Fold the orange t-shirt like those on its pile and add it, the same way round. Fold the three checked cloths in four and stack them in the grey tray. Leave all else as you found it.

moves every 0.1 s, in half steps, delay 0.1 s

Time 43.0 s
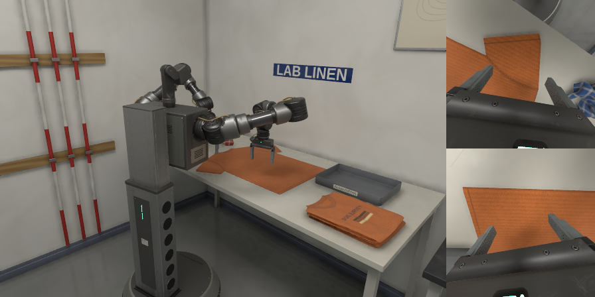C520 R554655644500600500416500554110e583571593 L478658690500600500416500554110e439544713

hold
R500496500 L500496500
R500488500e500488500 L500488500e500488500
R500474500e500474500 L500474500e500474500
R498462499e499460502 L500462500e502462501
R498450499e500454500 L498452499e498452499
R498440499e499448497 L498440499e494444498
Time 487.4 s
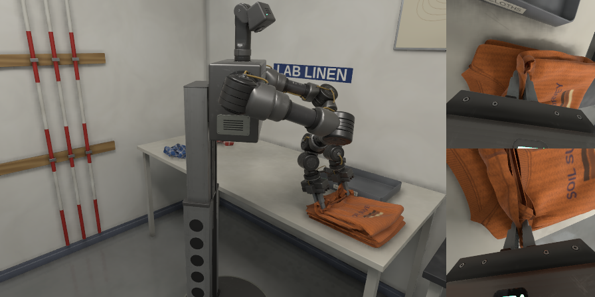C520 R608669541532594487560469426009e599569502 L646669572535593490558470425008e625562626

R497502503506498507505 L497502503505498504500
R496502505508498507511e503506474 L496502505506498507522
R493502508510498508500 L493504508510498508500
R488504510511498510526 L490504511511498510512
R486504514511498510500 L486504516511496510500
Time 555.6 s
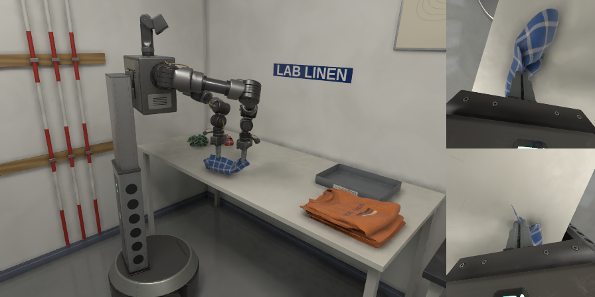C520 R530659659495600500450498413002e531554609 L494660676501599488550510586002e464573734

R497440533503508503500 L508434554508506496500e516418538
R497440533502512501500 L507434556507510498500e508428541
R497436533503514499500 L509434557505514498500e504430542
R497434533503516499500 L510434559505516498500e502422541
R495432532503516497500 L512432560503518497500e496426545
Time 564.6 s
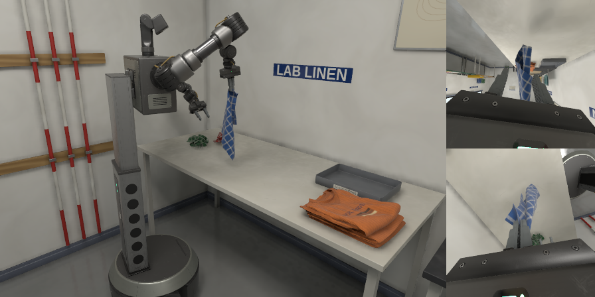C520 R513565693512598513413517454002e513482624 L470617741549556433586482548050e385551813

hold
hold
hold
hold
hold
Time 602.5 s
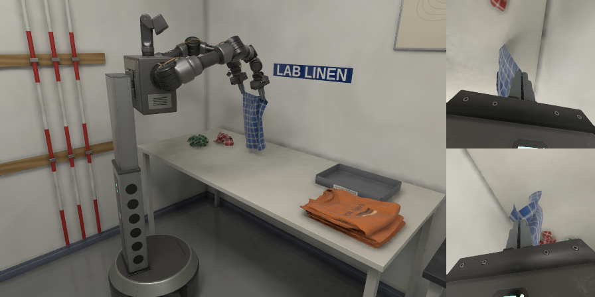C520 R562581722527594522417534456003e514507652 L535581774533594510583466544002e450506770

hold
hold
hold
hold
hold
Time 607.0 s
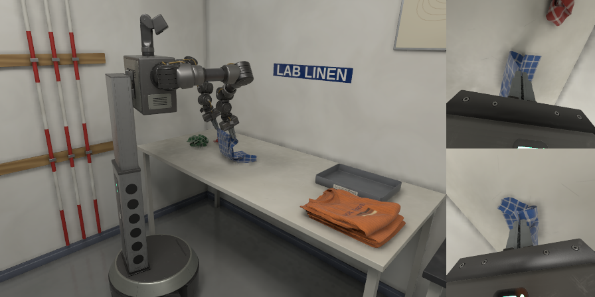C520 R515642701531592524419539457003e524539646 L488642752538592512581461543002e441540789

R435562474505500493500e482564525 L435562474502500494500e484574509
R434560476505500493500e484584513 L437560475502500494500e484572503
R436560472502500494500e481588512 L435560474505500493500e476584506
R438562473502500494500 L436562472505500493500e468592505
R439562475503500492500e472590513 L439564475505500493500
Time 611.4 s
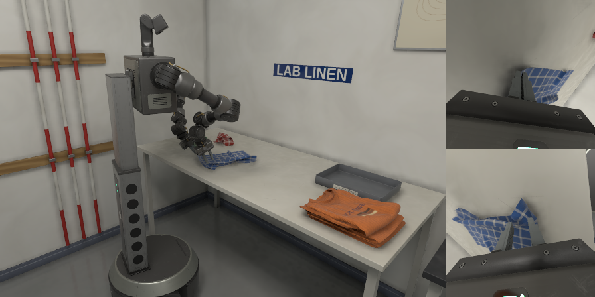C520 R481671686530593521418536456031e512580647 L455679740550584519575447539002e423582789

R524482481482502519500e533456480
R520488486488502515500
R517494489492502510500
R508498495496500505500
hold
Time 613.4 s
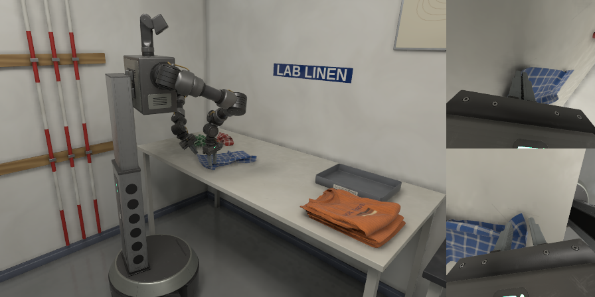C520 R485677681503600502442503419031e518575641 L455679740550584519575447539002e423582789

R499522497497484503500
R499524497
R498524499
R500522500
R500518500
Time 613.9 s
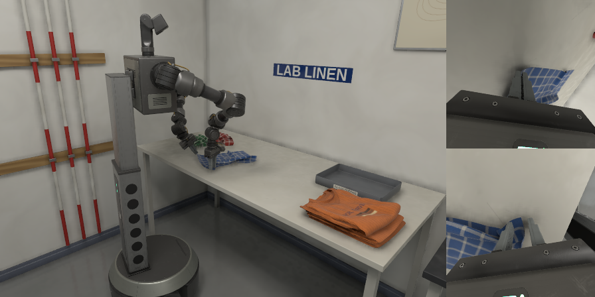C520 R485682680500600500450500413031e516576642 L455679740550584519575447539002e423582789

R500514500
R500508500
hold
R500502500
hold
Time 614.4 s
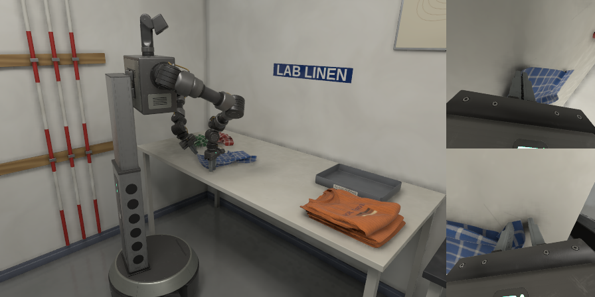C520 R485685680500600500450500413031e515579641 L455679740550584519575447539002e423582789

hold
R502502501499500502496
R501502503499500502492
R502502505
R502502505500500500495
R504502506
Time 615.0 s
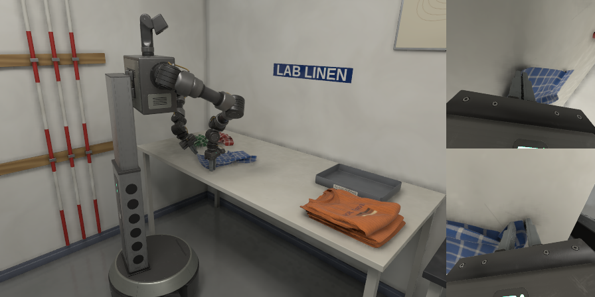C520 R485685681500600500450500413017e515578642 L455679740550584519575447539002e423582789

R504502506500500500496
R504502506
R502500505500500500494
R504502508500500500494
R505502508500500500495
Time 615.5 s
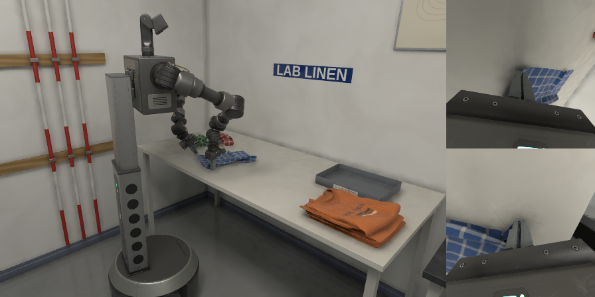C520 R486685682500600500450500413004e515578642 L455679740550584519575447539002e423582789

hold
hold
L502500501
hold
hold
hold
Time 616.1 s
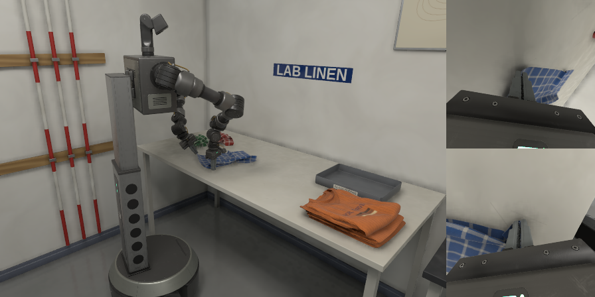C520 R486685683500600500450500413004e515578643 L456679740550584519575447539002e423582789

hold
hold
R500498500501504498500 L501498498499500502500
R498494499501508498500 L501496498499500504500
R497484497503514497500 L499490496495500507500e453518517
R495476496506522496500 L499484496495500509500e442522519
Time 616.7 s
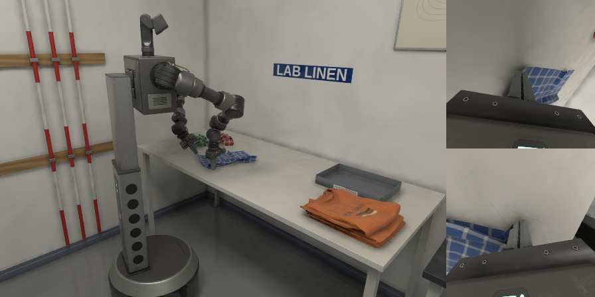C520 R486684683500600501447501415002e515578642 L456678740549585518576448540002e419584791

R493464495508528495500 L501474498493500512500e444524514
R495456496508532495500 L503466499493500514500
R497450497508534495500 L503460499492498516500
R501446496508534495500 L502458501492498516500
R500440500507528498500e515466499 L504452499492500516500
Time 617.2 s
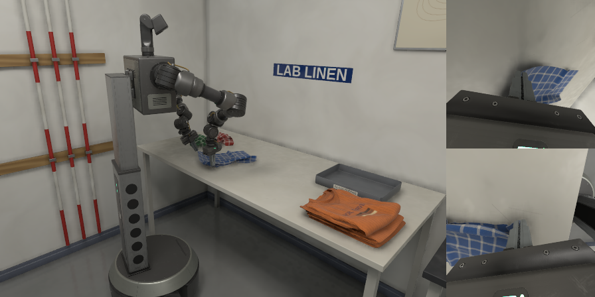C520 R485676682505600506431508428002e518576639 L456672739541590513580458542002e412587793

R502434501504520501500 L504446499492500516500
R506426502501514503500 L506436500492500516500e570432500
R508418501501512503500 L505426504494500517500e580402504
R510412502501512503500 L507418505494500517500e581378506
R510408502501512503500e519414507 L508412503493500519500e570368506
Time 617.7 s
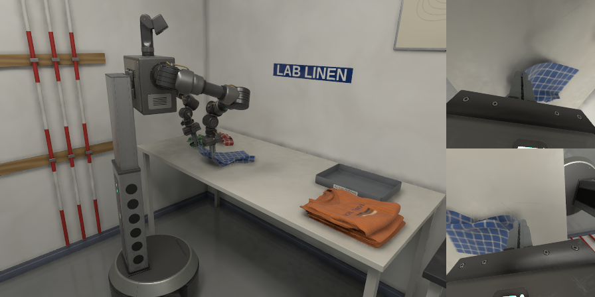C520 R486657682506599509419510442002e523562638 L457656739529596507585472545002e428570793

R510404502501512503500e517398511 L508406503491500518500e551366506
R509402503501512503500e516398504 L508404503491500518500e537366505
R509402503501512504500e512402496 L508404503492500516500e523370506
R511404504501512504500 L508404501492500516500
R513408500e503394492 L509408499493500512500
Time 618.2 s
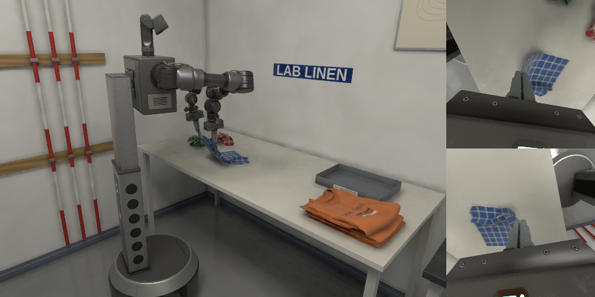C520 R488637683505599510414509450002e526544639 L459637740517599501587484546002e435545794

R511410500501504503500 L509410499495500509500
R511410500499502502500 L508412501496500505500
R508410503 L508412503e487406495
R510410502 L510412502499500504500e487396489
R511412500499500502500 L511412500e487402484
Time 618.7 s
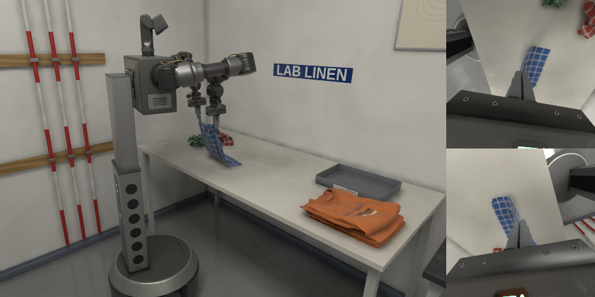C520 R491613683504599510412508453002e526519635 L461613741511599498588491547002e433519794

R511412498 L511410498e480422491
R511412500499500504500 L511410498499500502500e475430493
R508412501e476414472 L511410500e473434492
R509412503e472410471 L508412501499500504500e472436490
R508418501e474422473 L508418501e474444490
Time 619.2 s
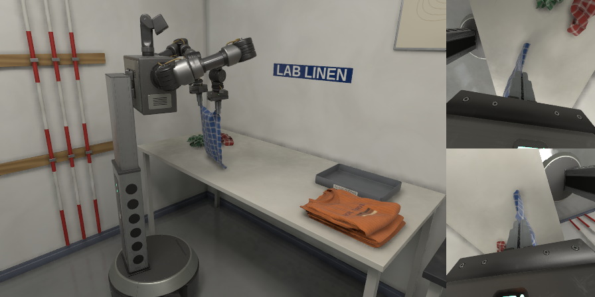C520 R494592683502600509412506453002e522500628 L464592740509600497588493547002e427502792

R506430500499500502500 L507430498e477454492
R507448498 L507448498e484466492
R506466500 L507466498
L504484501
hold
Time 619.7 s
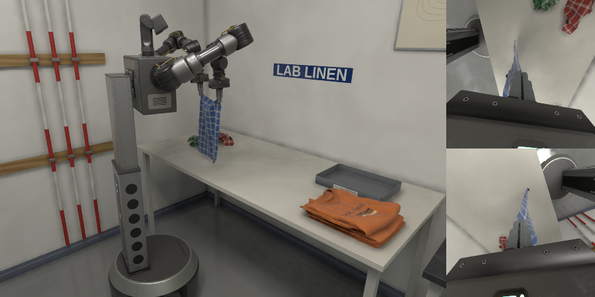C520 R495579683501600509412505453002e519493624 L465579740508600497588494547002e424495790

R500500500 L499500502
hold
hold
hold
R500500500
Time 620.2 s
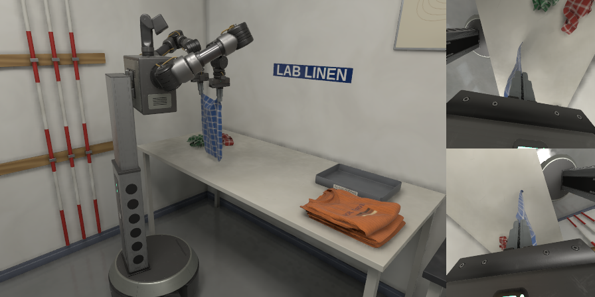C520 R495579683501600509412505453002e519492623 L465578740508600497588494547002e423494790

hold
hold
hold
hold
hold
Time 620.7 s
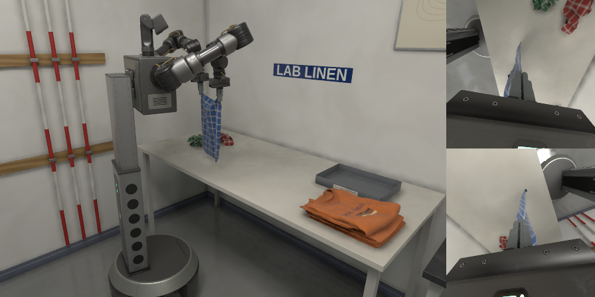C520 R495579683501600509412505453002e519492623 L465579740508600497588494547002e424494790

hold
hold
hold
hold
hold
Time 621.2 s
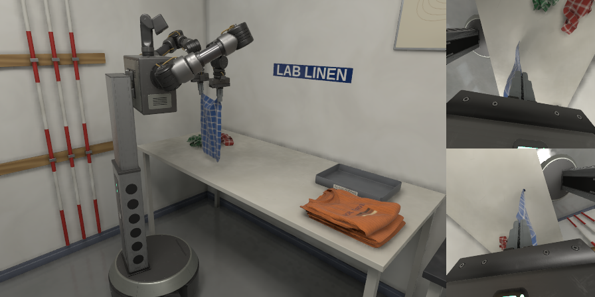C520 R495579683501600509412505453002e519492623 L465579740508600497588494547002e424494790

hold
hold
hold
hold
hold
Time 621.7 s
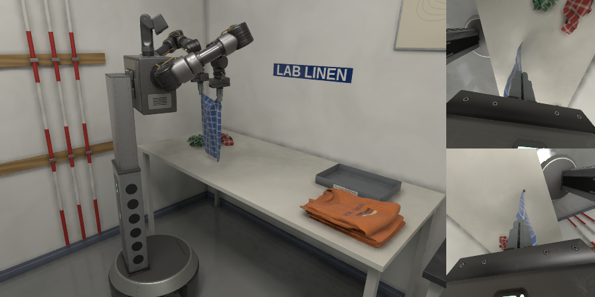C520 R495579683501600509412505453002e519492623 L465579740508600497588494547002e424494790

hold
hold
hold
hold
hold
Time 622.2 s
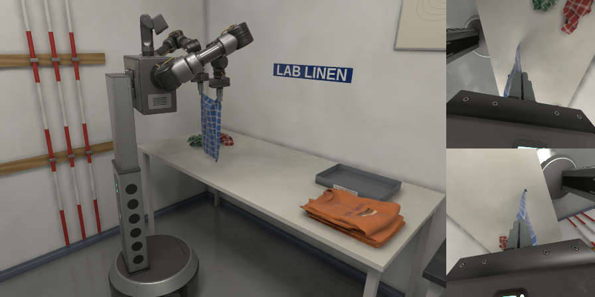C520 R495579683501600509412505453002e519492623 L465579740508600497588494547002e424494790

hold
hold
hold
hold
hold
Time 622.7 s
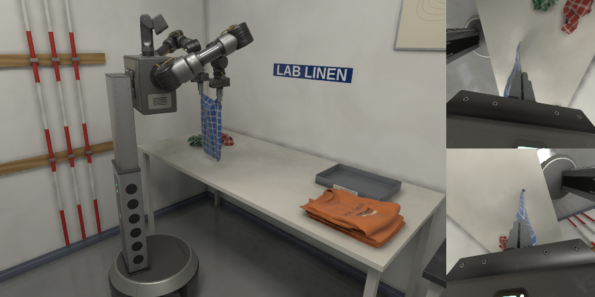C520 R495579683501600509412505453002e519492623 L465579740508600497588494547002e424494790

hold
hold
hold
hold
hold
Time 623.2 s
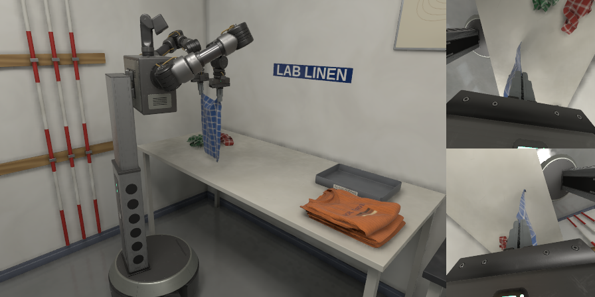C520 R495579683501600509412505453002e519492623 L465579740508600497588494547002e424494790

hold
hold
R504504501 L504504501
R510510502 L509510503
R521520506 L518520509
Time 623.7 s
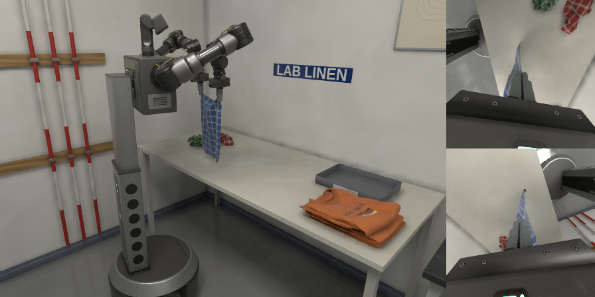C520 R496579683501600509412505453002e519493624 L466579741508600497588494547002e424495790

R531530509 L527530514
R540540513 L536540518
R546546513 L544546520
R548548513 L546548519
R550548514 L546548519
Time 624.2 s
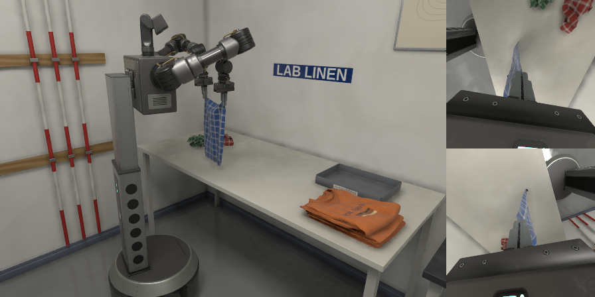C520 R503586685501600509412505453002e522499624 L472586744508600497588495547002e428501790

R548548515 L546548519
R550548516 L546548519
R547548517e508530514 L548548520e527530491
R550548516 L549548518
R549546518 L549546518
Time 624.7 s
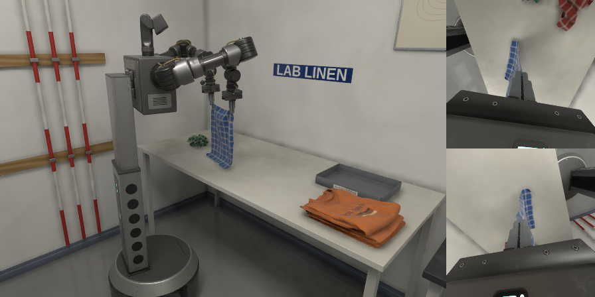C520 R514598689501600509412505453002e525508626 L483598748508600497588495547002e435510789

R550548516 L548548515
R550548516 L549548518
R549548518 L549548518
R549548518501500498500 L549548518501500498500
R549548518501500496500 L549548518501500496500
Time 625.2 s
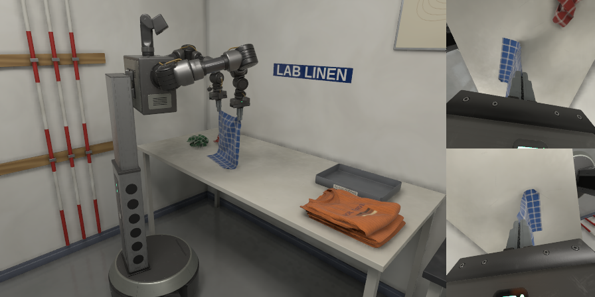C520 R527610693501600509412505453002e527518631 L496610752508600497588495547002e443520785

R550548516502500494500 L549548518502500494500
R550548516502502494500 L549548518
R550548516504502495500 L550548516501500496500
R549548518 L550548516502500494500
R550550516504500495500 L550550516504500495500
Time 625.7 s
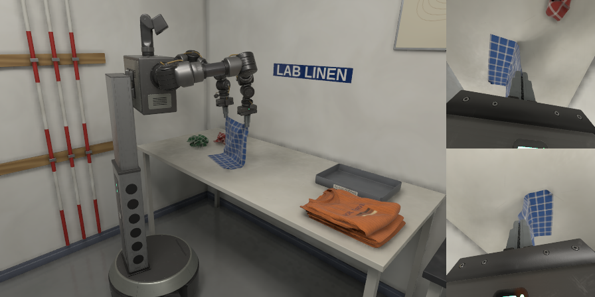C520 R539622697504599510412509454002e527527635 L508622756510599497588492547002e450529780

R549550518e491534531 L549548518504500495500e528534470
R549548518502500494500e491534531 L549548518e531534462
R549546518502500494500 L547548517502500494500
R541544515 L544544514
R538538512501500496500 L536538511501500496500
